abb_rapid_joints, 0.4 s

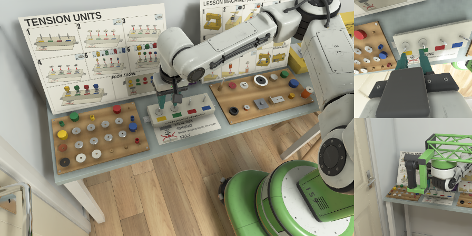R joints 115 95 -103 127 87 -76 99, 540 -387 85, 0 0 -100, -100 -5 0, 34. Torso joints 369. Base. Camera 722 42 704, -26 -49 -83, -95 30 12
MoveAbsJ [115.0,95.3,-102.9,126.7,86.6,-76.5,98.8], vmax, fine, tool0;
g_MoveTo 34.1;
Set_torso [369.5];
Set_base [0.0,0.0,0.0];

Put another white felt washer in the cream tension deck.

MoveAbsJ [100.6,93.9,-102.0,121.3,87.3,-77.7,107.9], vmax, fine, tool0;
Set_base [-0.2,-0.1,0.0];
